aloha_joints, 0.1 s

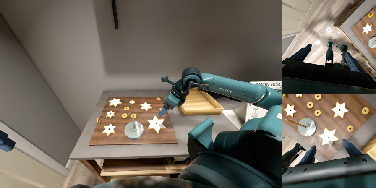R joints 124 100 -118 138 -95 79 17, 332 -338 162, 31 13 -94, 38 -92 0, 88. L joints -29 132 48 119 127 -82 54, 356 216 290, 0 0 -100, 0 -100 0, 110. Torso joints 429. Base. Head -32 36. Camera 103 -47 512, 68 -43 -59, -54 -84 0
[-0.502, 2.308, 0.842, 2.084, 2.214, -1.423, 0.943, 1.00, 2.160, 1.747, -2.055, 2.406, -1.661, 1.378, 0.292, 0.80, 0.429, 0.000, 0.000, 0.000, -0.566, 0.635]

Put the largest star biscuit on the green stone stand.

[-0.502, 2.308, 0.842, 2.082, 2.215, -1.424, 0.942, 1.00, 2.077, 1.758, -2.122, 2.319, -1.642, 1.246, -0.074, 0.74, 0.429, 0.000, 0.000, 0.000, -0.564, 0.635]
